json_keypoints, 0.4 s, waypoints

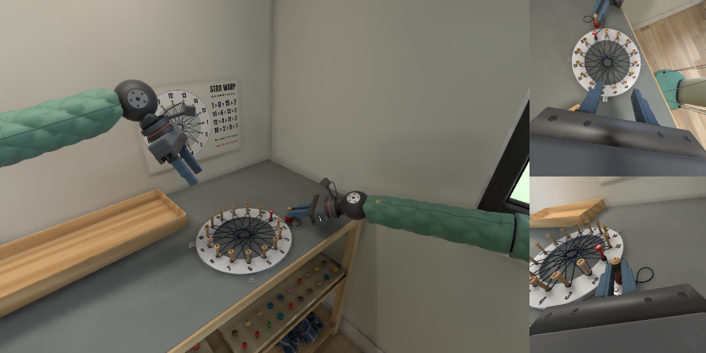R 840 -169 43, 40 85 -34, 90 -43 0, 14. L 738 112 253, -3 -49 -87, -100 5 0, 51. Base. Head -6 28. Camera 154 -10 550, 88 -9 -47, -10 -100 0
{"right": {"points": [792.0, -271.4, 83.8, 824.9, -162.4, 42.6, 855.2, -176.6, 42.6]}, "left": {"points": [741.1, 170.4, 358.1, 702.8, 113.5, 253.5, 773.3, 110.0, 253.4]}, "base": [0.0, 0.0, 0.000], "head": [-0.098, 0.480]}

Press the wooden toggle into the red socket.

{"right": {"points": [792.1, -271.5, 80.8, 831.1, -165.3, 39.5, 849.2, -173.8, 39.6]}, "left": {"points": [741.2, 170.9, 357.9, 702.9, 113.8, 253.5, 773.3, 110.3, 253.4]}, "head": [-0.100, 0.480]}
